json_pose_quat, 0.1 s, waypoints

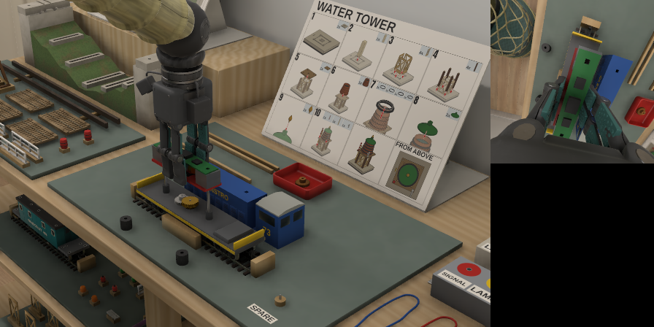R 686 132 120, -1 0 -100, 93 37 -1, 33. Camera 393 -1005 734, 29 84 -46, 94 -33 -1
{"arm": {"position": [0.686, 0.132, 0.120], "rotation": [0.003, -0.560, -0.828, 0.002], "gripper": 0.033}}

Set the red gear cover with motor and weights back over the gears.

{"arm": {"position": [0.685, 0.132, 0.116], "rotation": [0.003, -0.557, -0.831, 0.002], "gripper": 0.001}}
